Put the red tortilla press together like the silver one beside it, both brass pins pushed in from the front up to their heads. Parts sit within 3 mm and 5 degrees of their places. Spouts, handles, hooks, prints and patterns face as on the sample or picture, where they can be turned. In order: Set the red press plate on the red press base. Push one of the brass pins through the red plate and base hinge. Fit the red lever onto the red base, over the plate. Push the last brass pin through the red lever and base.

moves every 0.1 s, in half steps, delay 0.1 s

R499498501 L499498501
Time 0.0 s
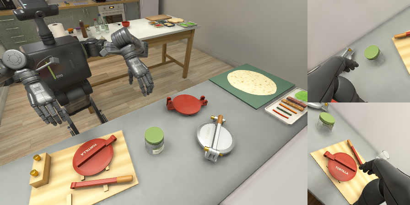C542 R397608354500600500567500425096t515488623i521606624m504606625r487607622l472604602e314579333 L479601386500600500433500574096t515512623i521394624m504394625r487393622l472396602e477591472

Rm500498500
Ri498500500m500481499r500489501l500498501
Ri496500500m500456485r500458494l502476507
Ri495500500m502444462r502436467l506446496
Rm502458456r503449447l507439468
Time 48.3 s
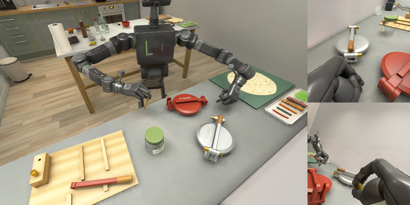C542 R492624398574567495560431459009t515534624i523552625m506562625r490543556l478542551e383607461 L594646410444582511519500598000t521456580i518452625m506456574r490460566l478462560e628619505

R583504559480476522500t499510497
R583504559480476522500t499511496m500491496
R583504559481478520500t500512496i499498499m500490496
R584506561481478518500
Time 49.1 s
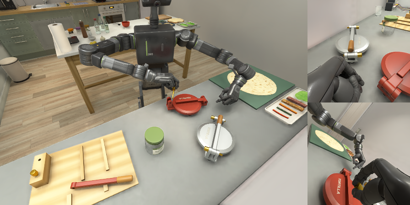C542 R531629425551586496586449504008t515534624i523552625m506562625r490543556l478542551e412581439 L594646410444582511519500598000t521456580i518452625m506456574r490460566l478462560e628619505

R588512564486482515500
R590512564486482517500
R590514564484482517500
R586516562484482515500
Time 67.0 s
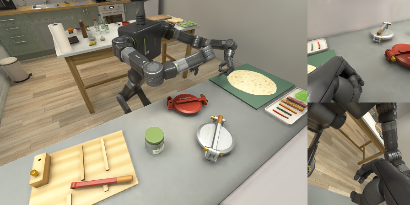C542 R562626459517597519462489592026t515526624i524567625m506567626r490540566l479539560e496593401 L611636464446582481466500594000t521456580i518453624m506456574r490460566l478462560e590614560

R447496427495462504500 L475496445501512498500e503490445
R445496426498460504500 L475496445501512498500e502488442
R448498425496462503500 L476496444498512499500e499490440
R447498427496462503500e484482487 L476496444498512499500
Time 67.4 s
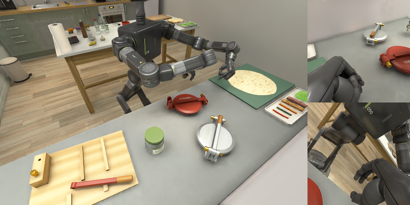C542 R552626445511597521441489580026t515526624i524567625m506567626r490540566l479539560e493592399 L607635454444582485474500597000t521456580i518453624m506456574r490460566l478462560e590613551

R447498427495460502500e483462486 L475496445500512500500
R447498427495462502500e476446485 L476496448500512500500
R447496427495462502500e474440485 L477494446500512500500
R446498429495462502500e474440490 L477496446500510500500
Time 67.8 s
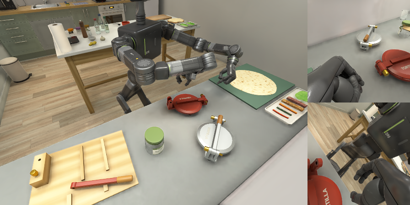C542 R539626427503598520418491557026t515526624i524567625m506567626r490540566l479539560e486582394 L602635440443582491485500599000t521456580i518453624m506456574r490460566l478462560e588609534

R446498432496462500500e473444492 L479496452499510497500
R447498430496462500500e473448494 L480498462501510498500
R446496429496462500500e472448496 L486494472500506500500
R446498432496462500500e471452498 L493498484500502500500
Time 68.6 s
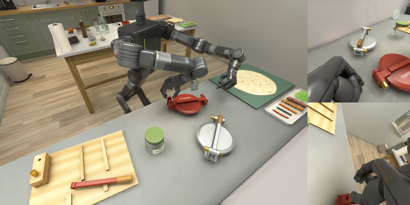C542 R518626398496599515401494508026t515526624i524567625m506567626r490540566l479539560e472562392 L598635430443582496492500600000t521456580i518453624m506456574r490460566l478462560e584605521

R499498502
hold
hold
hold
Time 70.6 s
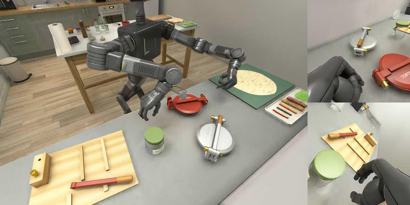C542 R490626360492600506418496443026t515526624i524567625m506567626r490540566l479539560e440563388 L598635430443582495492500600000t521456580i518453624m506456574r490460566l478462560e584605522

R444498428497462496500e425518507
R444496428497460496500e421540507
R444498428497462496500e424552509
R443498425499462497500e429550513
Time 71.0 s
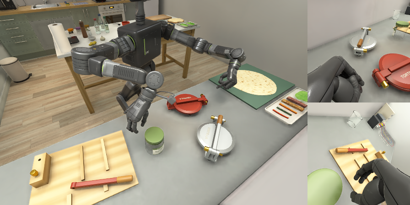C542 R478626343494600503438498422026t515526624i524567625m506567626r490540566l479539560e423570389 L598635430443582495492500600000t521456580i518453624m506456574r490460566l478462560e584605522

R443498425499462497500e436544517
R443496425497462496500e442542518
R444496428498462495500
R442496427498462495500
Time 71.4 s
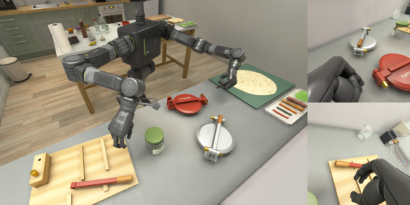C542 R466627327495600502462500407026t515526624i524567625m506567626r490540566l479539560e411579393 L598635430443582495492500600000t521456580i518453624m506456574r490460566l478462560e584605522

R443496425498462495500
R445498426497462496500
R446502429497464496500
R453510440497466496500
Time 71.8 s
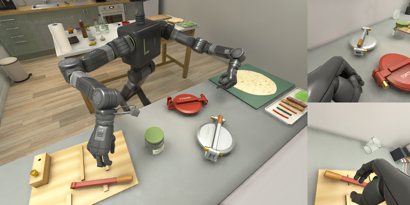C542 R454627310497600500489500401026t515526624i524567625m506567626r490540566l479539560e406582395 L598635430443582495492500600000t521456580i518453624m506456574r490460566l478462560e584605522

R463522452498472495500
R475536466500478496500
R484550480499484497500
R493560492498488499500
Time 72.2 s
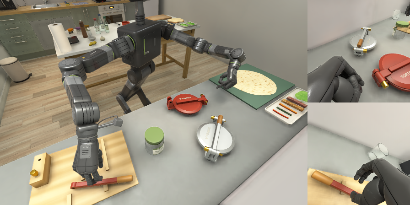C542 R448635302500600501507501400026t515526624i524567625m506567626r490540566l479539560e407583395 L598635430443582495492500600000t521456580i518453624m506456574r490460566l478462560e584605522

R497562501498492499500
R501546503498494499500
R500528504
R500512504
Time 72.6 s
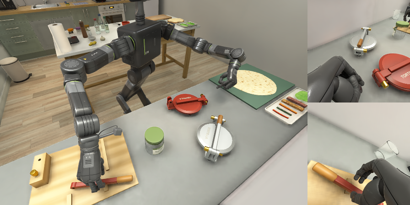C542 R447646301500600500512500401026t515526624i524567625m506567626r490540566l479539560e407584395 L598635430443582495492500600000t521456580i518453624m506456574r490460566l478462560e584605522

hold
hold
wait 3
R501494503
hold
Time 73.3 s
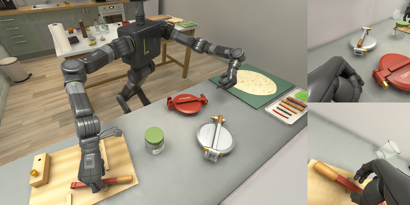C542 R447647301500600500512500401026t515526624i524567625m506567626r490540566l479539560e407584394 L598635430443582495492500600000t521456580i518453624m506456574r490460566l478462560e584605522

hold
hold
L491498495501500498500
L479498484500500496500
L462496470499500493500
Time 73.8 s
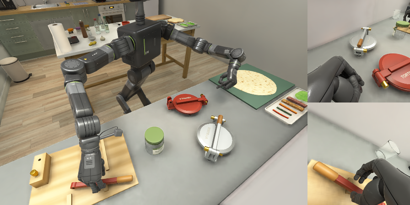C542 R448647301500600500512500401026t515526624i524567625m506567626r490540566l479539560e408584394 L598635430443582496492500600000t521456580i518453624m506456574r490460566l478462560e584605521

L451498457501500489500
L443496450501500487500
L439496446499500486500
L439496446501498487500
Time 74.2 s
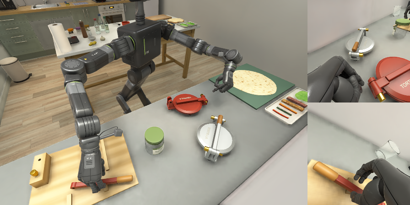C542 R447647301500600500512500401026t515526624i524567625m506567626r490540566l479539560e408584394 L586635419451587496492500600000t521456580i518453624m506456574r490460566l478462560e581606515

L437496445501500487500
L437496445502500485500
L437496445502500485500e469480453
L438496447501500487500e470474456
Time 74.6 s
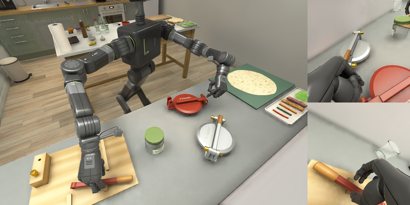C542 R448647301500600500512500401026t515526624i524567625m506567626r490540566l479539560e407584394 L573635406460592497492499600000t521456580i518453624m506456574r490460566l478462560e575603506

L438496447499500486500e469466453
L441498449499500486500e465460451
L446502454501500487500e460460453
L456512464500498491500e464470462
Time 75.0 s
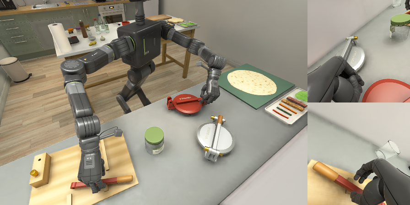C542 R447647301500600500512500401026t515526624i524567625m506567626r490540566l479539560e407584395 L561635394470595498493500600000t521456580i518453624m506456574r490460566l478462560e568595496

L468520475499498493500e470486472
L483530489e480498482
L494538499e487510491
L499544506
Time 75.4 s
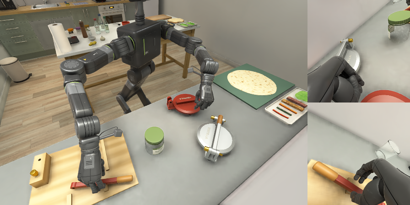C542 R447647301500600500512500401026t515526624i524567625m506567626r490540566l479539560e407584395 L555640389474597498492500600000t521456580i518453624m506456574r490460566l478462560e564593493

L499544506
L499542506
L498536508
L498522512
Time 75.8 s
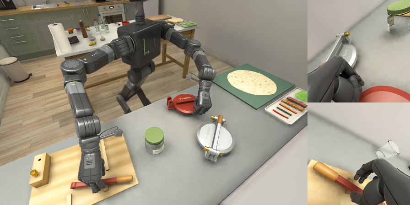C542 R448647301500600500512500401026t515526624i524567625m506567626r490540566l479539560e407584394 L555650389474597498492500600000t521456580i518453624m506456574r490460566l478462560e563600493

L498510515
L498500517
L496498516
L497496514
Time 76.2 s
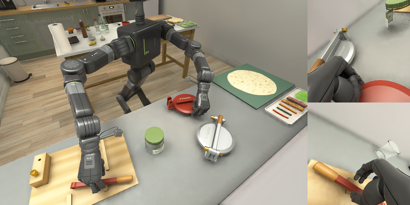C542 R448647301500600500512500401026t515526624i524567625m506567626r490540566l479539560e407584395 L554653392474597498492500600000t521456580i518451625m506456574r490460566l478462560e566601496

L498496512i500502499
L499498511
Li500504499
Li500505498
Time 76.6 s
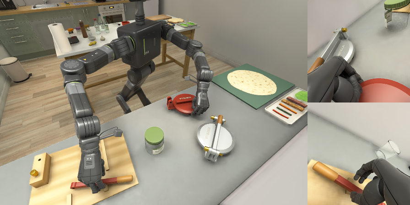C542 R447647301500600500512500401026t515526624i524567625m506567626r490540566l479539560e407584395 L554653393474597498492500600000t521456580i517449626m506456574r490460566l478462560e568601497

Li500506498
Li501507498
Li501509497
Li501505498
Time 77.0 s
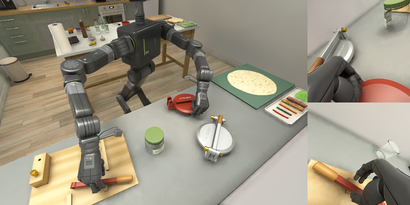C542 R447647301500600500512500401026t515526624i524567625m506567626r490540566l479539560e407584395 L554653393474597498492500600000t521456580i517449625m506456574r490460566l478462560e568601497

L502496501i501506498
L504494497
L504484493
L504472489
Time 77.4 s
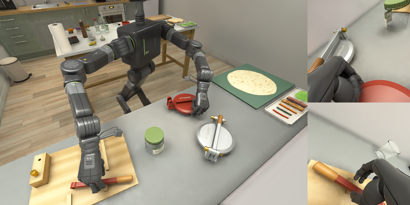C542 R448647301500600500512500401026t515526624i524567625m506567626r490540566l479539560e407584395 L554653393474597498492500600000t521456580i517452624m506456574r490460566l478462560e567601497

L501454489
L499440493i500499500
L502436505i500498501e506460497
L504438518
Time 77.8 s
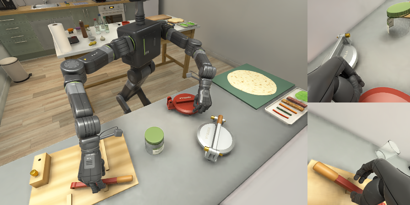C542 R448647301500600500512500401026t515526624i524567625m506567626r490540566l479539560e407584394 L555644390474597498492500600000t521456580i518455624m506456574r490460566l478462560e565597494

L508448539
L510460556i499498501
L513472571
L515480581
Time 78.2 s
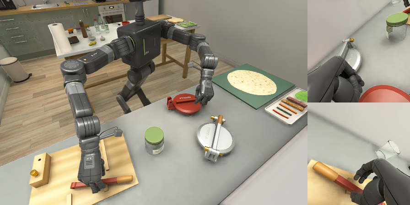C542 R448647301500600500512500401026t515526624i524567625m506567626r490540566l479539560e407584395 L556634397474597497491500600000t521456580i518453624m506456574r490460566l478462560e573590501

L514484586
L514484583e544488570
L514486574
L511488563
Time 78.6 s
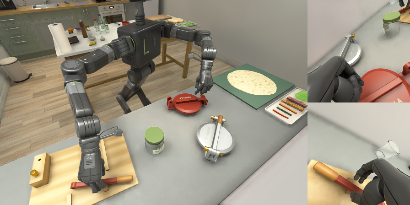C542 R448647301500600500512500401026t515526624i524567625m506567626r490540566l479539560e407584394 L559630414474597497491501600000t521456580i517452624m506456574r490460566l478462560e585588517

R501496503 L505490544
L505492528
L502496513
hold
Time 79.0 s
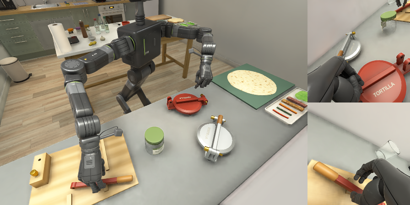C542 R448647301500600500512500401026t515526624i524567625m506567626r490540566l479539560e408584394 L561628424474597497491500600000t521456580i517452624m506456574r490460566l478462560e589588526

L498498504
hold
hold
R500498504
R500502504 L501498503
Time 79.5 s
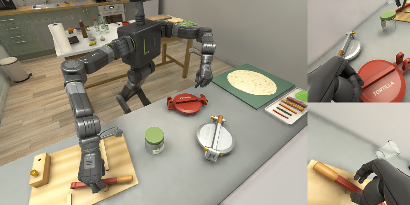C542 R448647301500600500512500401026t515526624i524567625m506567626r490540566l479539560e408584394 L561628424474597498492500600000t521456580i517452624m506456574r490460566l478462560e589588527

R498510504
R499516502
R501516503
R500516504
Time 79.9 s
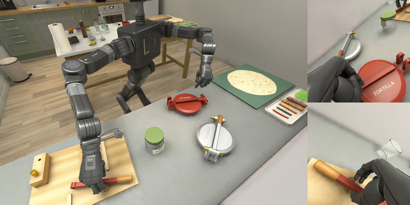C542 R448651301500600500512500401026t515526624i524567625m506567626r490540566l479539560e408585394 L562628424474597498492500600000t521456580i517452624m506456574r490460566l478462560e589588527

R500512504
R500506504
hold
hold
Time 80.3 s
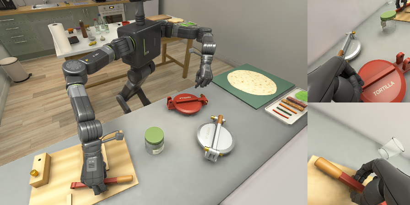C542 R448653301500600500512500401026t515526624i524567625m506567626r490540566l479539560e409585394 L561628424474597498492500600000t521456580i517452624m506456574r490460566l478462560e589588527

Rt500502500i500497500m500497500
Rt500504500i500495500m500494500
Ri500495500
Rt500504501i500495500m500494500
Rt500503500i500495500m500499499
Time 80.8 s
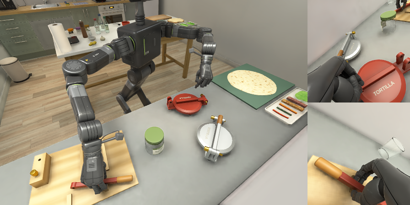C542 R448653301500600500512500401018t515530624i524563626m506563626r490540566l479539560e409585394 L562628424474597498492500600000t521456580i517452624m506456574r490460566l478462560e589588527

Rt500504500i500494500
Rt500505498i499497499m500496498
Rt501515495i498494497m500491497r500500498l500500498
Rt502524491i498490495m499488495r500500497l501500497
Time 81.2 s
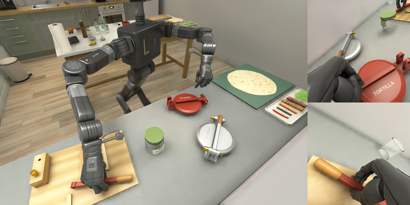C542 R448653301500600500512500401014t515531624i523560625m507560625r490540566l478539559e409585394 L562628424474597498492500600000t521456580i517452624m506456574r490460566l478462560e589588527

Rt503526490i498488495m499488495
Rr500500497l501501497
Rr500500497
Rl500500498
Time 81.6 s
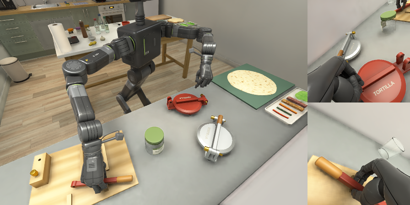C542 R448653301500600500512500401012t516532624i523560625m506559625r490540562l479540556e409585394 L562628424474597498492500600000t521456580i517452624m506456574r490460566l478462560e589588527

Rt502524491r500500497l500500498
hold
Rr500501497l500501498
R498488504 L507500504499500502500
R498476504 L517500507500500504500
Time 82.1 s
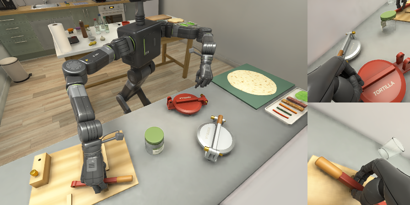C542 R447652301500600500512500401012t516532624i523560625m506559625r490541558l479541553e409585394 L562628424474596498492500600000t521456580i517452624m506456574r490460566l478462560e589588527

R501456503r500501498l500501498 L531502510500500509500
R502438505 L546506512499500511500
R502426505 L554508514498500512500
R500426504i498489496r499501499 L556508515498500515500
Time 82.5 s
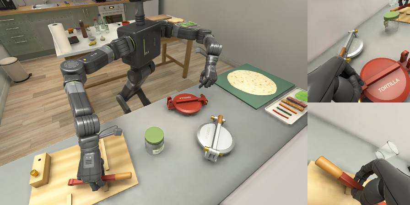C542 R448643301500600500512500401012t516532624i523560625m506559625r490542556l478542551e407584395 L569630425468595497492500600000t521456580i517452624m506456574r490460566l478462560e590591529

R500428504 L557508513498500515500
R502432505 L556508510498500515500
R512438516503500499500 L555508512498500515500
R521448528 L555508512498500515500e495510488
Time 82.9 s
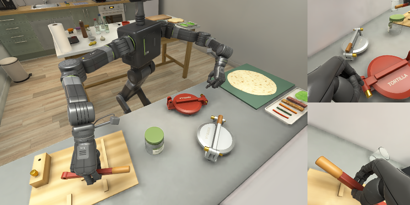C542 R448629302500600500512500401012t516532624i523560625m506559625r490542556l478542551e406583395 L581632427457590497492500600000t521456580i517452624m506456574r490460566l478462560e590596531

R536460543 L557510513498500515500
R548472558502498501500 L555508512499500513500
R561484572 L548508513498500512500
R568492579504500500500 L540506511499500511500
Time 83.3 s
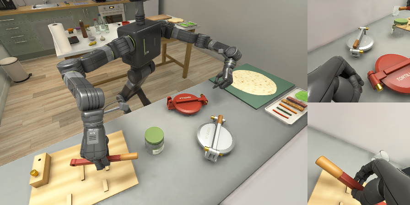C542 R459622314500600501513501401012t516532624i523560625m506559625r490542556l478542551e404584397 L594634430446584496492500600000t521456580i517452624m506456574r490460566l478462560e588599527

R573496584 L527504508499500506500
R574496585504500500500 L516500504500500504500
R573494586 L507498504
R572496585504498500500
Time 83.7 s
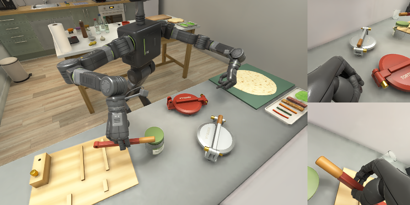C542 R474622331499600504512504401012t516532624i523560625m506559625r490542556l478542551e405583396 L598635430442582496492500600000t521456580i517452624m506456574r490460566l478462560e587599524

R574496585
R573494584504500500500
R573494584504500500500e539476483
R571494583504500500500t501524491i499489496m499488494r500501500e545470481
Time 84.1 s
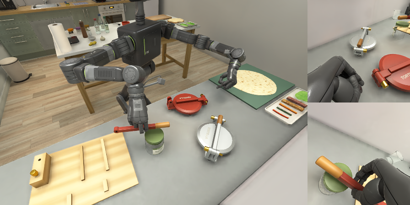C542 R491622349499600506513506401012t516532624i523560625m506559625r490542556l478542551e411580393 L598635430443582496492500600000t521456580i517452624m506456574r490460566l478462560e587599524

R571494583e552470481
R572496585504498500500e559474480
R573496584e570470481
R574496585504500500500
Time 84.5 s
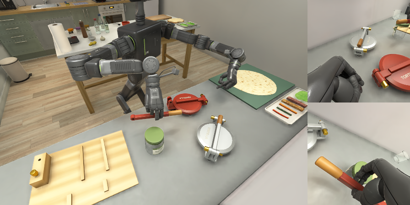C542 R506622367499600509513509401012t515532624i524560625m506559625r490543556l478542551e424573389 L598635430443582496492500600000t521456580i517452624m506456574r490460566l478462560e587599524

R573496584
R573494584504500502500
R573494584
R572494585503498499500e592470503
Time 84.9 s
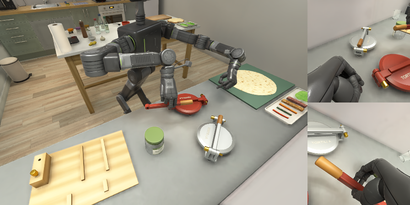C542 R522622385498599511513511401012t515532624i524560625m506559625r490543556l478542551e443568386 L598635430443582496492500600000t521456580i517452624m506456574r490460566l478462560e587599524

R572496585504498500500
R571496583504500500500
R570498580
R568502579503500499500
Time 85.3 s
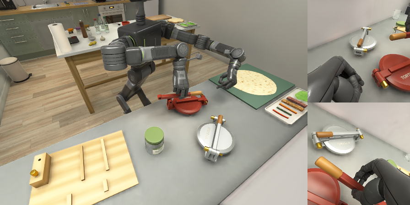C542 R536622400498599513513513402012t515532624i524560625m506559625r490543556l478542551e458564388 L598635430443582496492500600000t521456580i517452624m506456574r490460566l478462560e587599524

R558516569
R546530557503498499500
R532540538
R519542524503500499500
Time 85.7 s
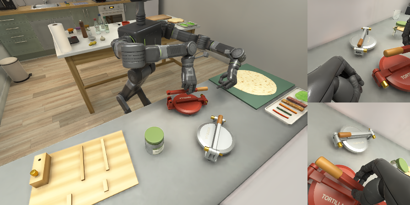C542 R548628414498599515514515402012t515532624i524560625m506559625r490543556l478542551e476564393 L598635430442582496492500600000t521456580i517452624m506456574r490460566l478462560e587599524

R507534513
R501520503
hold
hold
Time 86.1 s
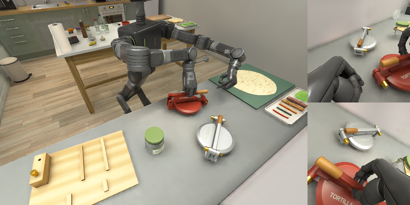C542 R550635416498599516514516402012t515532624i524560625m506559625r490543556l478542551e481568394 L598635430443582496492500600000t521456580i517452624m506456574r490460566l478462560e587599524

hold
R498496504
hold
R499498502499500502500
R500500500498498504500e507496504
R500504500497496505500e511496506
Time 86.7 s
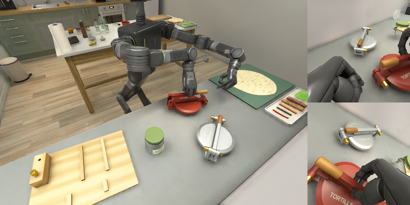C542 R550635416498599515514516402012t515532624i524560625m506559625r490543556l478542551e481568394 L598635430443582496492500600000t521456580i517452624m506456574r490460566l478462560e587599524

R499508502497496505500e512498507
R501508503498494504500
R499504502499492502500m500487493
R497504501496494500500
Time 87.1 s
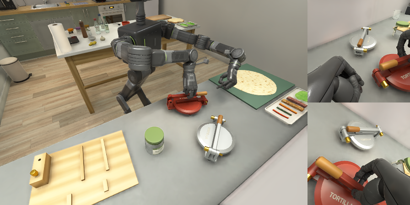C542 R550637416494599514517515402012t515532624i524560625m506559625r490543556l478542551e483568394 L598635430442582496492500600000t521456580i517452624m506456574r490460566l478462560e587599524

R498506504490496497500
R499508506486500497500
R497510505483502498500
R497512505483502498500
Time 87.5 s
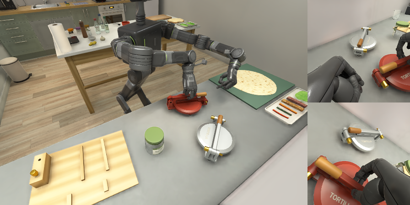C542 R550640416495600506519507402012t515532624i524560625m507559625r490543556l478542551e485568396 L598635430443582496492500600000t521456580i517452624m506456574r490460566l478462560e587599524

R498514504488502498500
R499510502
R499506502498500499500
R499502502
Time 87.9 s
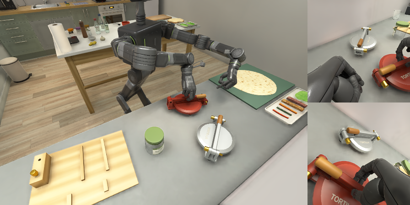C542 R550643416496600498518499402012t515532624i524560625m507559625r490543556l478542551e488569397 L598635430442582496492500600000t521456580i517452624m506456574r490460566l478462560e587599524

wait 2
R496498503
hold
R497496501
R497496501
